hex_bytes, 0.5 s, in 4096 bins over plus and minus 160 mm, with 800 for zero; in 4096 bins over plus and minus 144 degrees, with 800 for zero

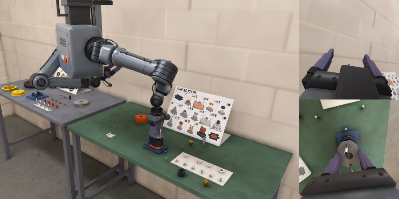R 51 688 1292, 0 100 0, -63 0 -78, 55. L -223 394 1771, 73 -51 45, 52 0 -85, 94. Base. Camera 1640, 1 35 94, 100 -2 0

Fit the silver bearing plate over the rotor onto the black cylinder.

8007F2892800800800861800800800800800800000800800800
